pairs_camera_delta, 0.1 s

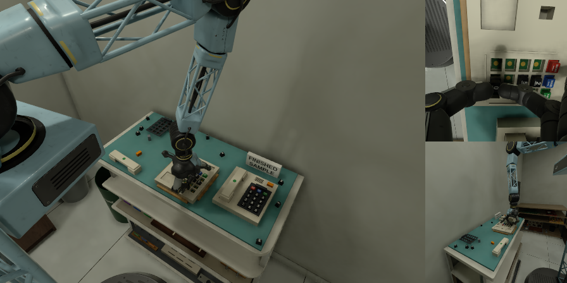R -103 176 1040, -1 71 71, 53 -60 60, 6, tips 0 -16 158, 30 114 166, 0 13 160, -30 115 164. Base. Camera 896, 3 -74 -68

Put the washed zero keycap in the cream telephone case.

position x=-1 y=+0 z=+1 grip=-6 thumb thumb_x=+0 thumb_y=+1 thumb_z=-1 index index_x=+0 index_y=+5 index_z=-5 middle middle_x=+0 middle_y=-3 middle_z=-1 ring ring_x=+0 ring_y=+0 ring_z=+0 | base forward=+0 left=+0 turn_left=+0.0
